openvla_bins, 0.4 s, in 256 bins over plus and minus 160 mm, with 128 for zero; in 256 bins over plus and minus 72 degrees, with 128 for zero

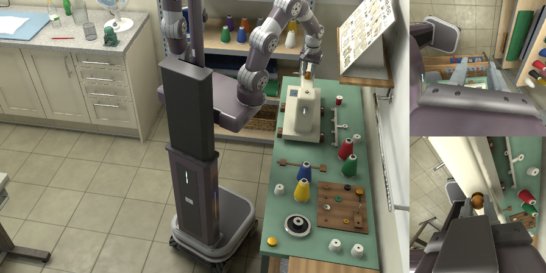R 498 -304 1972, 4 74 67, 89 28 -36, 27. L -25 -519 2055, 9 64 76, 37 -73 57, 44. Base. Camera 1418, -4 -74 -67

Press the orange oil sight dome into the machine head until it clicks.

128 130 130 128 128 128 0 128 128 128 128 128 128 119 128 128 128
